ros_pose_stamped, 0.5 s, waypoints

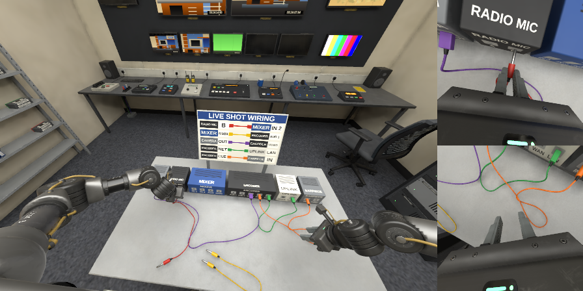R 365 -334 130, 29 25 -92, 65 -76 -1, 35. L 520 268 63, 36 -1 -93, -1 -100 1, 13. Base. Camera 133 8 800, 74 7 -67, 9 -100 0
right_pose: {position: {x: 0.3652, y: -0.3345, z: 0.1305}, orientation: {x: -0.921, y: -0.337, z: -0.183, w: 0.071}}
right_gripper: {position: 0.0347}
left_pose: {position: {x: 0.5200, y: 0.2678, z: 0.0625}, orientation: {x: 0.983, y: -0.004, z: 0.184, w: 0.004}}
left_gripper: {position: 0.0128}
base: {forward: 0.0000, left: 0.0000, turn_left: 0.000}

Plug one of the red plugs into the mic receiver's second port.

right_pose: {position: {x: 0.3657, y: -0.3345, z: 0.1302}, orientation: {x: -0.921, y: -0.337, z: -0.183, w: 0.072}}
left_pose: {position: {x: 0.5304, y: 0.2673, z: 0.0632}, orientation: {x: 0.983, y: -0.003, z: 0.184, w: 0.002}}
left_gripper: {position: 0.0000}
